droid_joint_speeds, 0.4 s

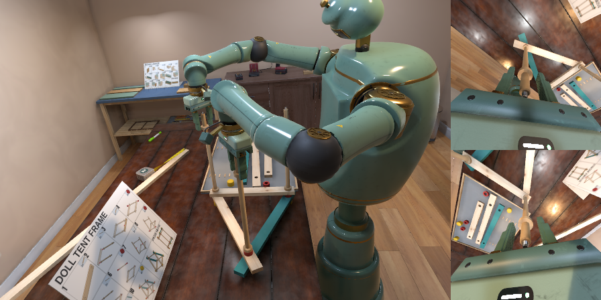R joints 108 10 -105 62 -103 105 -119, 537 -68 386, 0 0 -100, 70 71 0, 46. L joints 102 56 -90 116 -120 118 52, 387 247 380, 0 0 -100, 51 -86 0, 46. Torso joints 545. Base. Camera 292 934 825, 15 -86 -48, -99 -11 -12

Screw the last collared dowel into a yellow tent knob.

[-0.03, 0.00, 0.00, 0.01, -0.01, -0.04, 0.03, 0.59, -0.04, 0.01, -0.01, 0.01, -0.01, -0.04, 0.03, 0.59, 0.000, 0.000, 0.000, 0.000]
